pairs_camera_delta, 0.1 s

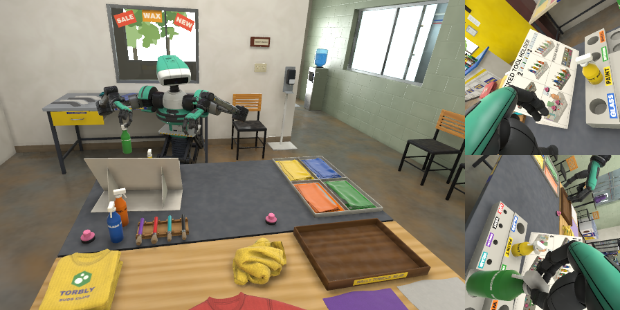R -636 -176 1589, -11 99 -4, 98 10 -19, 12, tips 16 33 123, 24 60 125, 7 61 124, -10 43 56, -22 42 51. L -232 -128 1519, -4 96 29, 71 -18 68, 44, tips 14 -17 125, 24 -76 125, 7 -76 125, -10 -40 66, -21 -39 59. Base. Camera 806, 4 -91 -41

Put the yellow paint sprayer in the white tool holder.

R: position x=+1 y=+1 z=-1 rotation rx=+0.1 ry=+0.0 rz=+0.0 grip=-12 thumb thumb_x=+3 thumb_y=+23 thumb_z=-9 index index_x=-3 index_y=-14 index_z=-5 middle middle_x=-1 middle_y=-9 middle_z=-4 ring ring_x=+0 ring_y=-1 ring_z=+0 little little_x=+0 little_y=+0 little_z=+0 | L: position x=+0 y=+2 z=-1 rotation rx=+0.1 ry=+0.0 rz=+0.0 grip=+1 thumb thumb_x=+0 thumb_y=+0 thumb_z=+0 index index_x=+0 index_y=+0 index_z=+0 middle middle_x=+0 middle_y=+1 middle_z=+0 ring ring_x=+0 ring_y=+0 ring_z=+0 little little_x=+0 little_y=+0 little_z=+0 | base forward=+11 left=-56 turn_left=+6.9
